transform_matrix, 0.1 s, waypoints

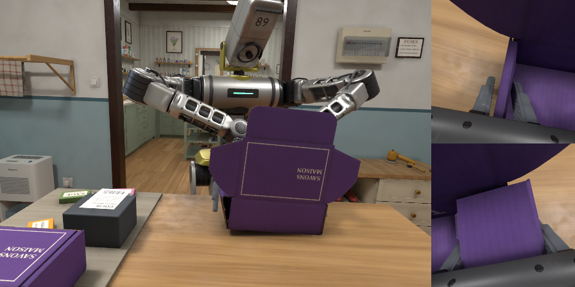R 489 -120 48, 52 -14 -84, -9 -99 11, 82. L 513 94 32, 55 6 -83, -11 -98 -15, 27. Base. Camera 1132 -299 355, -96 19 -21, 19 98 3
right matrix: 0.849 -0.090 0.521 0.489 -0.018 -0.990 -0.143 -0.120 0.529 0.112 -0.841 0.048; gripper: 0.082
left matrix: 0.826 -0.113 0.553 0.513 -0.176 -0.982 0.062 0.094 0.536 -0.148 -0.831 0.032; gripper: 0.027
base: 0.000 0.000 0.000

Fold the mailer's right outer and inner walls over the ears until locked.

right matrix: 0.845 -0.101 0.525 0.490 -0.002 -0.983 -0.185 -0.128 0.535 0.156 -0.830 0.045; gripper: 0.046
left matrix: 0.826 -0.111 0.552 0.513 -0.180 -0.981 0.071 0.098 0.534 -0.158 -0.831 0.029; gripper: 0.025
